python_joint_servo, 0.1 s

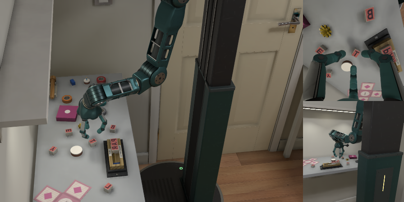R joints -28 8 91 -40 -98 -94, 418 98 72, 0 0 -100, -44 90 0, 48, tips 0 -32 153, 28 16 152, -28 16 153. Torso joints 796. Base. Camera 422 1397 1258, -15 -77 -62, -99 17 3
arm.servo_j([-0.482, 0.142, 1.580, -0.703, -1.708, -1.645])
arm.gripper.move(0.048)
arm.move_thumb(0.000, -0.032, 0.153)
arm.move_index(0.028, 0.016, 0.152)
arm.move_middle(-0.028, 0.016, 0.153)
torso.move(0.796)
base.move(0.000, 0.000, 0.000)

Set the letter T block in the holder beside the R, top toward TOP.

arm.servo_j([-0.483, 0.141, 1.575, -0.703, -1.702, -1.640])
arm.move_thumb(0.000, -0.033, 0.153)
arm.move_index(0.028, 0.017, 0.152)
